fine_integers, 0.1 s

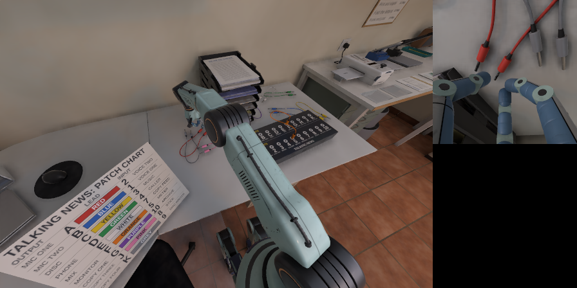R 681 72 791, 14 -21 -97, 83 56 -1, 16, tips 0 -30 147, 8 4 147, -7 5 147. Base. Camera 53 184 1394, 58 -21 -79, -34 -94 0
68132,7229,79062,13609,25809,-1777,1575,0,-3021,14675,760,417,14662,-749,452,14710,0,0,0

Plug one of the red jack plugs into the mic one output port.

68128,7711,75271,13389,25929,-1689,1534,0,-2974,14671,743,385,14673,-779,398,14672,5,6,2
